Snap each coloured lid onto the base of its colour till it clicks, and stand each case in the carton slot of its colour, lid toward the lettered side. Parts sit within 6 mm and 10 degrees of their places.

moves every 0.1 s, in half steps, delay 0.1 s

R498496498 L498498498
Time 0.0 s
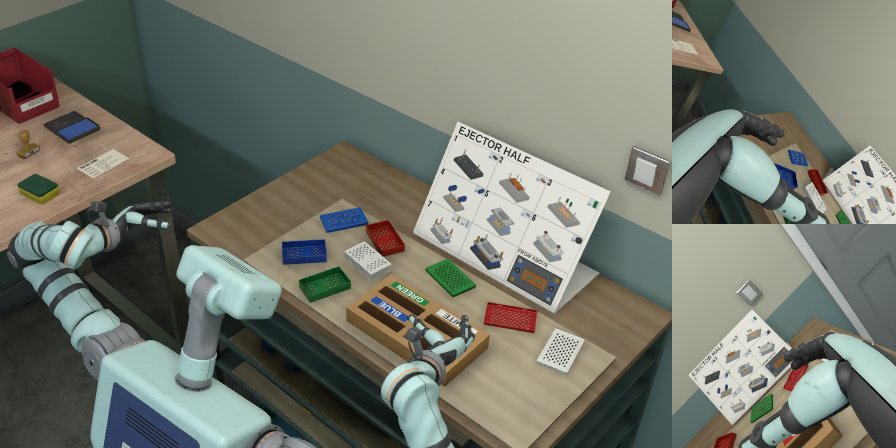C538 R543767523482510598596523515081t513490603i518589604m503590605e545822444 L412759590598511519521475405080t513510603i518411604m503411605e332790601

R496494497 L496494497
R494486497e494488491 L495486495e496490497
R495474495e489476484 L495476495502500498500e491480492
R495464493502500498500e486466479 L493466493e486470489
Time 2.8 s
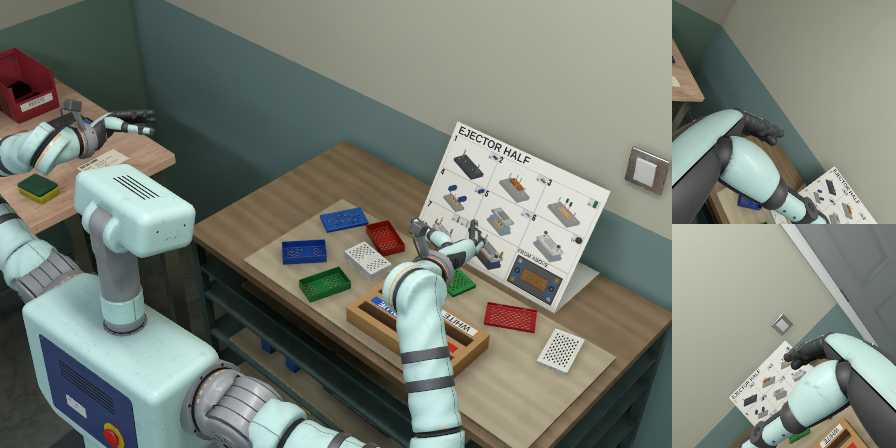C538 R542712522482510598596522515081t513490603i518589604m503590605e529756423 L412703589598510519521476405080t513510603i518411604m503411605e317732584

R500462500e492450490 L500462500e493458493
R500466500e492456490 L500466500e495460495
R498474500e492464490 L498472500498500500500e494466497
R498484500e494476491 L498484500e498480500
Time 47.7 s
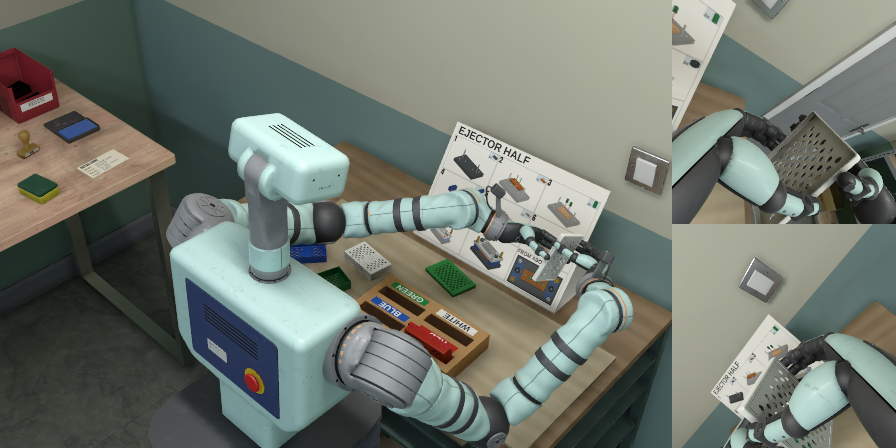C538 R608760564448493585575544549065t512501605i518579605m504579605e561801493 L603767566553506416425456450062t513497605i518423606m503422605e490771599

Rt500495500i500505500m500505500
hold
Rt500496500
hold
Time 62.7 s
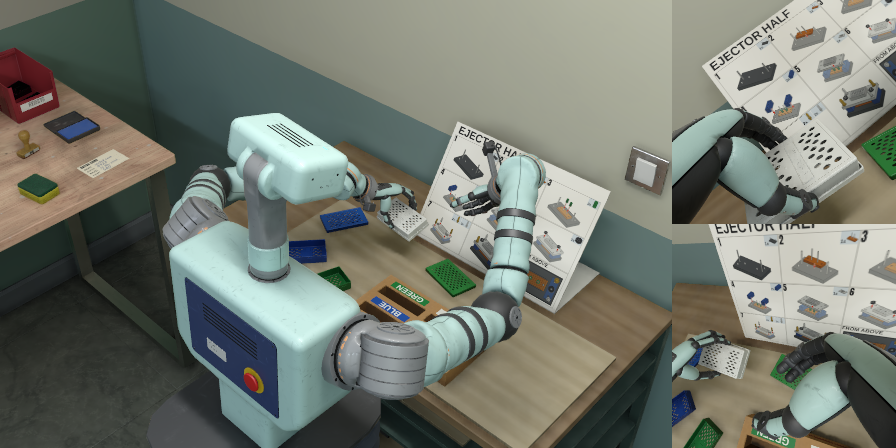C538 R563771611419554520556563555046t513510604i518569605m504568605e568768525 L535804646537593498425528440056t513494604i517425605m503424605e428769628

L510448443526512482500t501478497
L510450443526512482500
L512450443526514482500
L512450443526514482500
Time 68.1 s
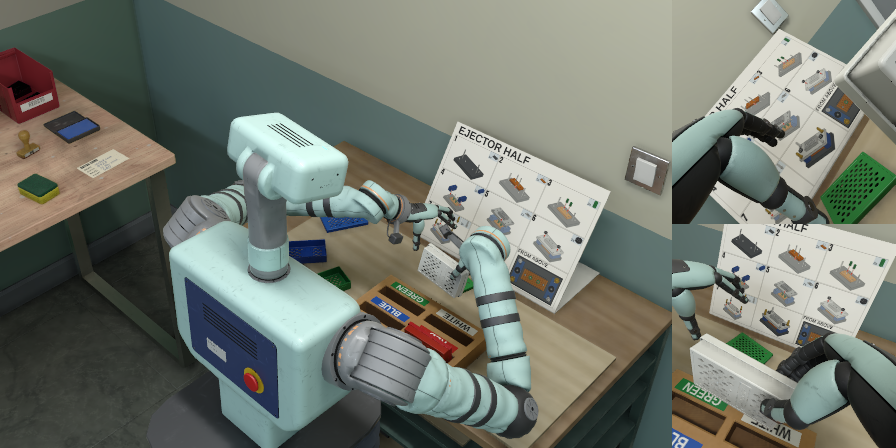C538 R560790577455585526571516569019t513523604i519554605m504555605e572793489 L552800620527595513414531460080t513509604i518412605m503412605e448776623

R505540450506494479500 L540562513485490528500
R502548468503496486500 L535554510487490524500
R501544482501498492500 L525544507490492519500
R499532492 L515528505494496511500
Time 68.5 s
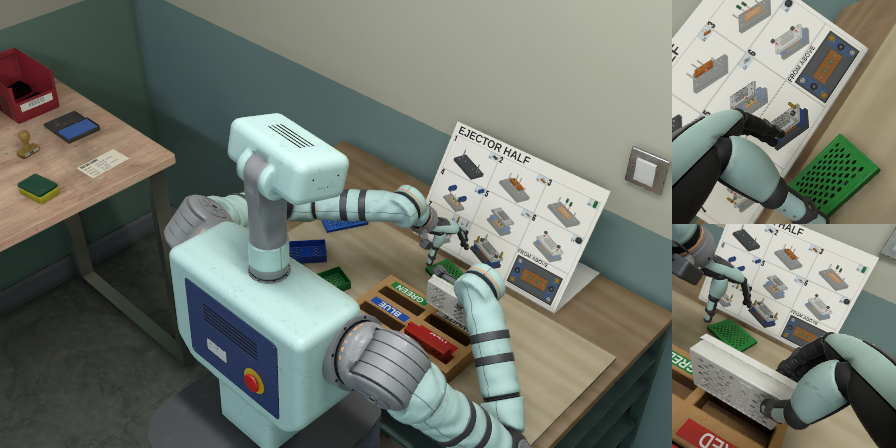C538 R562800566469590529570501572019t513523604i519554605m504555605e567801474 L561814622506600503413506451080t513509604i518412605m503412605e463775619

R496518497 L508512503497498506500
hold
Rt502518494
hold
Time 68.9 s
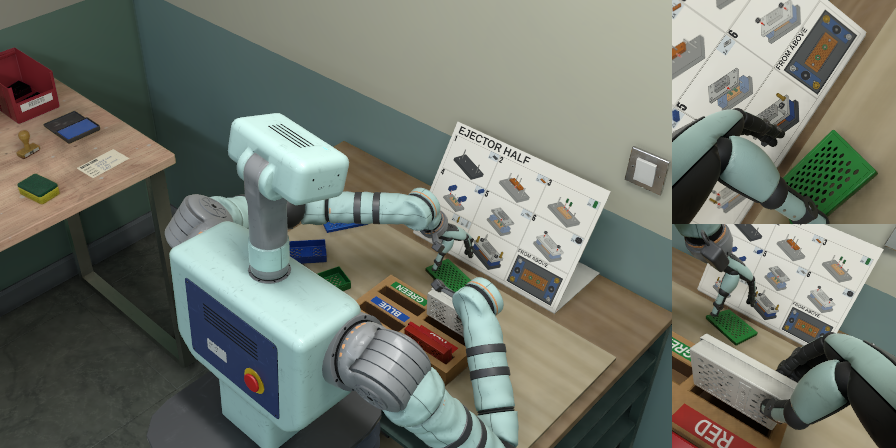C538 R563805565470591529569500572019t513523604i519554605m504555605e564803471 L563819623499600500414499449080t513509604i518412605m503412605e468775616

hold
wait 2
R498496502
hold
hold
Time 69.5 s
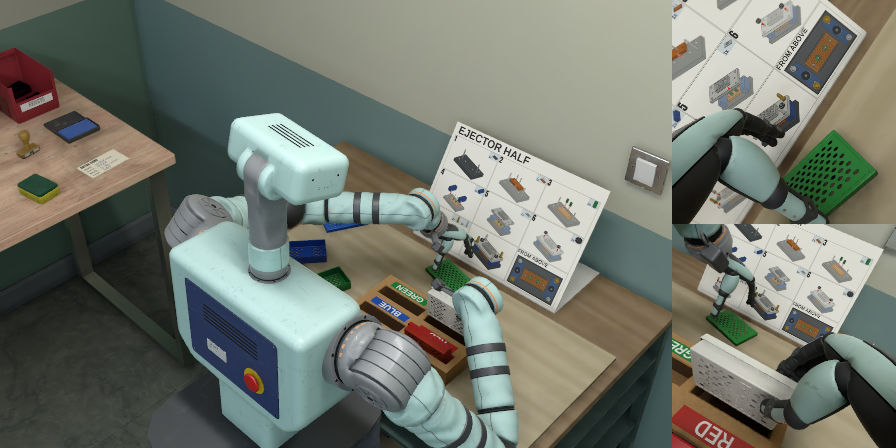C538 R563805565470591529569500572019t513523604i519554605m504555605e564803471 L563819623500600500414500449080t513509604i518412605m503412605e468775616

hold
R498504500 L498508500
R498510500t503518495 L498520500
R498514500500498500500 L498532498
R498518500t502518494 L498540500
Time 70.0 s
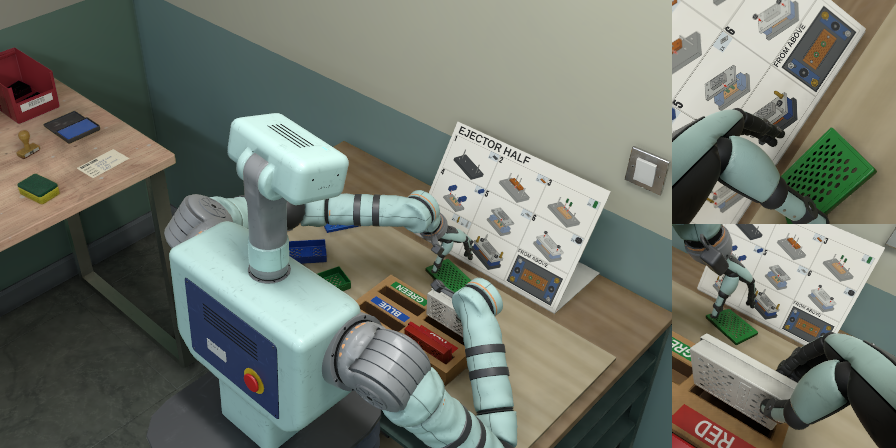C538 R563806566470591529570500572019t513523604i519554605m504555605e563804471 L563821623500600500414500449080t513509604i518412605m503412605e468776616

R498520500t502518494 L498536500
R498522500 L498528500t500497501i500504501m500503500
R498526500 L498518500t500492501i500509501m500508500
R496530499 L498508500t500488501i500512501m500512500
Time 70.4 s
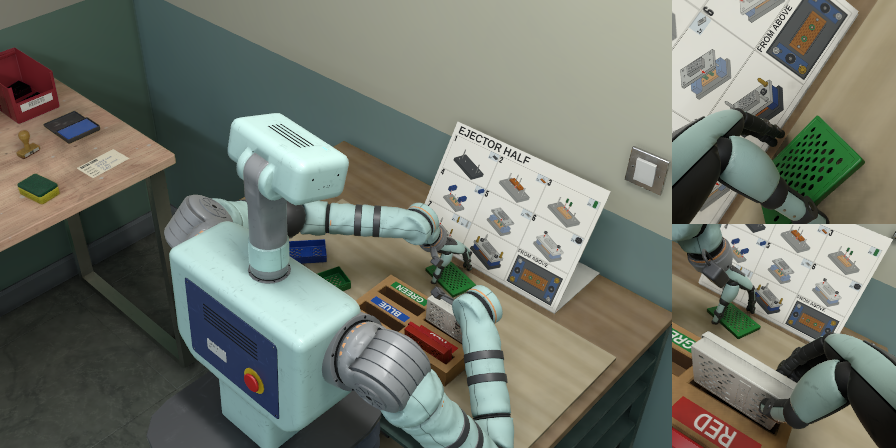C538 R563811566469591529569500572019t514523604i519554605m504554605e561805469 L563830623500600500414500449080t513509604i518413605m503412605e469779613

R498524498 Lt500488500i500511500m500512500
R498516498 Lt500490499i500509499m500512500
R498508500 Lt500499500i500499500m500500501
R498500500 Lt500491501i500503500m501500500
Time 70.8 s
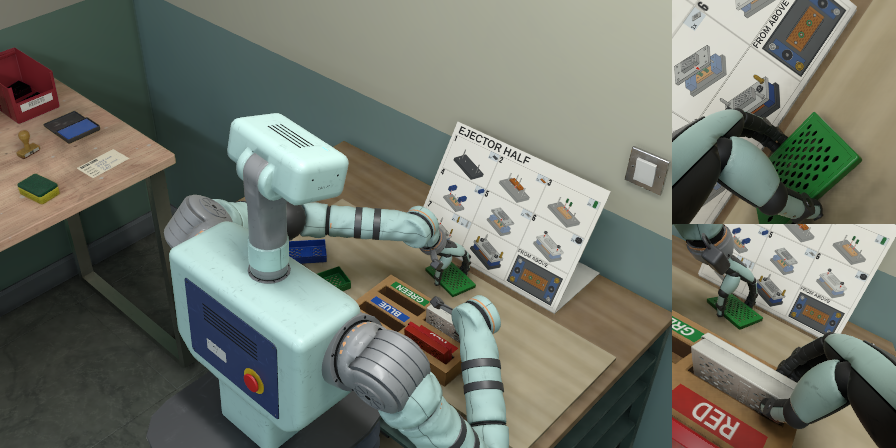C538 R563817566469591529569500572019t514523604i519554605m504554605e559806467 L563831623500600500414500449063t513500604i518424605m503423605e469780613

Rt501518494 Lt500483501i500509501m500502500
L498500500t500480501i499512501m500504500
Lt501480500i499514500m500508500
Lt501481499
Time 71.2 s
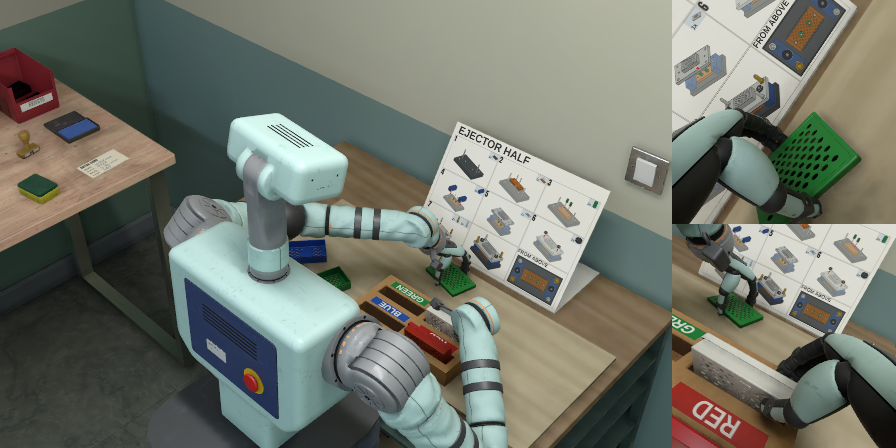C538 R562817566469591529569500572019t514523604i519554605m504554605e559807467 L563831623500600500414500449062t513498605i518423606m504423605e469780613

hold
hold
hold
Rm500494498
hold
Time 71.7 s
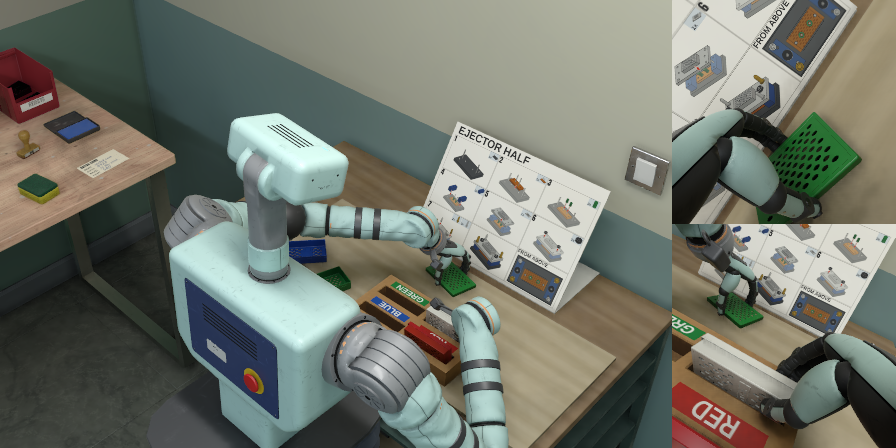C538 R563817566469591529569500572019t514523604i519554605m504554605e559807467 L563831623500600500414500449062t513498605i517424606m503423605e469780613

Rt501516495i499489496m500495498
R498500500t501507498i499496499m500498499 L496494499
R498504500t500499500i500501500m500500499 L496484499
Rt500499500i500501500m500501500 L496468499500502500500e500482512
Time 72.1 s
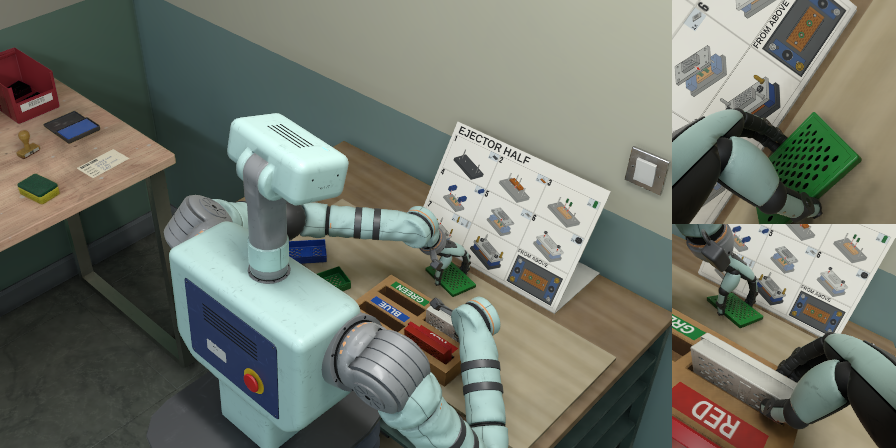C538 R563818566469591529569500572019t513523604i518555605m504555605e559807467 L563831623500600500414500449061t513498605i517424606m503424605e469780613

Rt500498500i500502500m500502500 L494454499500504500500
Rt500498500i500502500m500502500 L485448495500510500500
Rt500496500i500505500m500505500 L472450497500516500500
R498498500t500492500i500509500m500508500 L460456497500524500500
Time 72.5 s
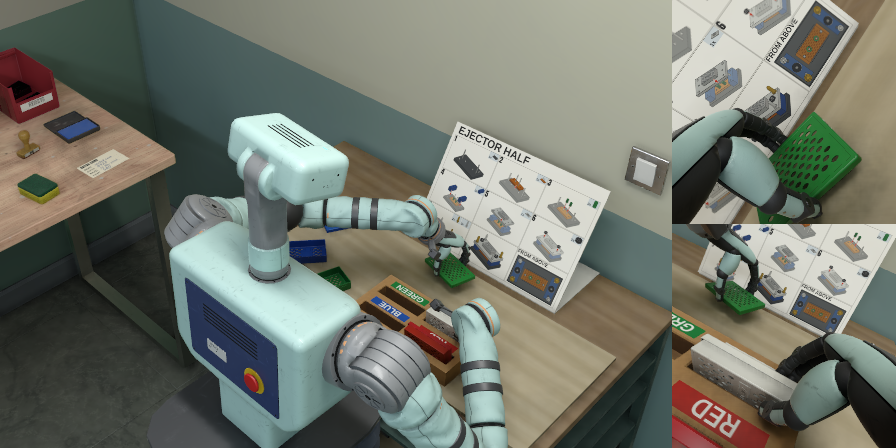C538 R563818566469591529569500572024t513521604i518557605m504557605e558807467 L562823623500600500412500452061t513498605i517424606m503424605e466776617

Rm500508500 L448464496500532500500
R498492500 L442470495500536500500
R498484500m499502500 L440474495498536500500
R498470498e504498509 L442472495498536502500
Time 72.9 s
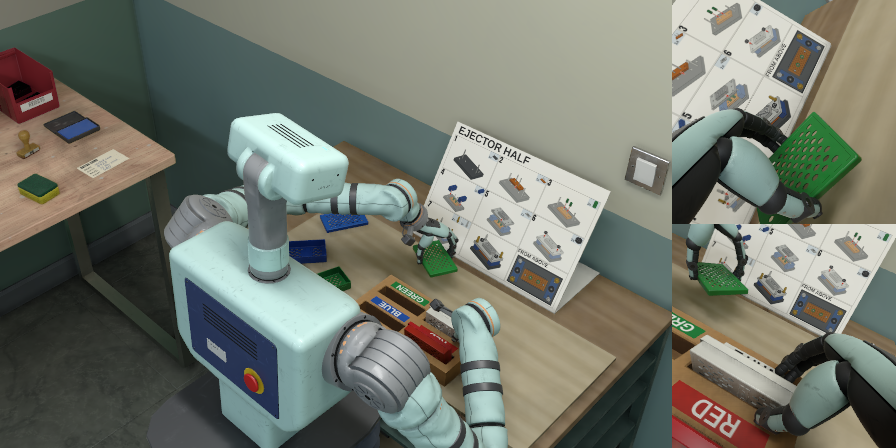C538 R563818566469591529569500572039t513514604i518565605m504565605e558807467 L551815622500600501404501473061t513498605i517424606m503424605e455773623

R498456498502498500500i499500500 L442472495500538502500
R499448496504494499500 L440472493500538500500
R497444493509488496500t500499500i500501500m500502500 L440472493498538500500
R498448491513482494500t500497500i500503500m500503500 L440474495498538502500
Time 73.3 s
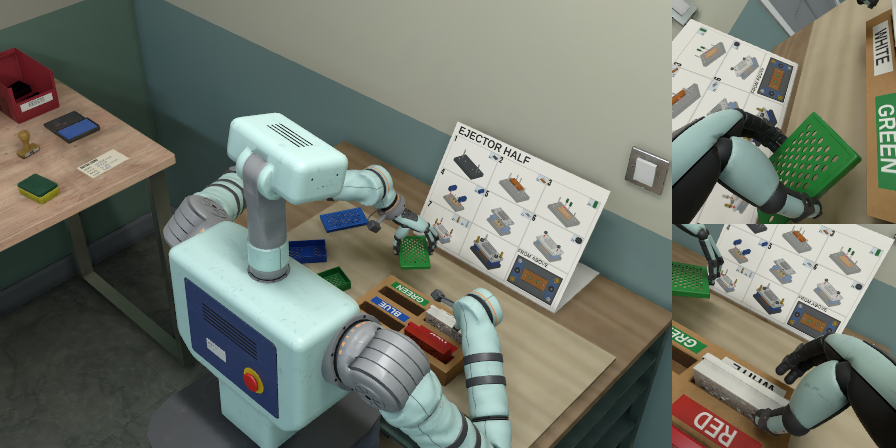C538 R562810566469590530567499574040t513513604i518566605m503565605e561805469 L539809621501600501400501501061t513498605i517424606m503424605e442768628

R498452489518478493500 L440478495500538502500
R498456487520474491500 L442484493500536500500
R498458487520472489500 L442492493498536500500
R498458487522472490500 L440502495498538502500
